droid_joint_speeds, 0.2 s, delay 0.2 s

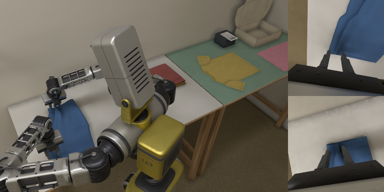R joints 89 6 -105 58 -106 71 -98, 615 -58 53, 36 -14 -92, -40 -91 -2, 36. L joints 87 49 -98 118 84 -80 45, 378 169 55, -1 -3 -100, -40 -92 3, 34. Torso joints 389. Base. Camera -341 577 1100, 39 -63 -67, -83 -56 4

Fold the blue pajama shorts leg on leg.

[-0.01, 0.01, 0.00, 0.01, -0.01, -0.03, 0.01, 0.65, 0.00, 0.00, 0.00, 0.00, 0.00, 0.00, 0.00, 0.69, 0.000, 0.000, 0.000, 0.00]
